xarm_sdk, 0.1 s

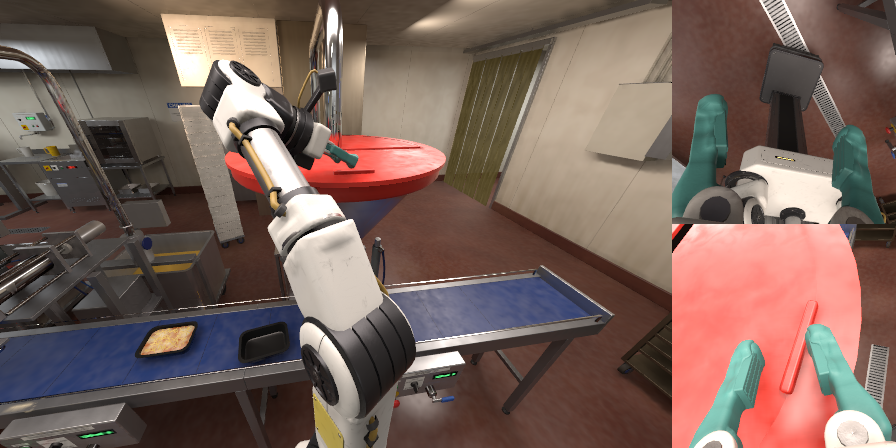R 235 -415 1686, -28 -83 -48, -95 32 0, 30. L 486 179 1448, 0 0 -100, 0 -100 0, 72. Camera -4 -73 1781, 52 -70 -49, -80 -60 0
right.set_servo_cartesian([235.3, -414.6, 1686.2, 180.0, -61.1, -108.8])
right.set_gripper_position(349)
left.set_servo_cartesian([486.2, 178.6, 1447.6, 180.0, 0.1, 0.0])
left.set_gripper_position(850)

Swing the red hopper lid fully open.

right.set_servo_cartesian([235.4, -415.6, 1682.5, 180.0, -61.2, -108.8])
left.set_servo_cartesian([486.4, 178.5, 1447.6, 180.0, 0.0, 0.0])
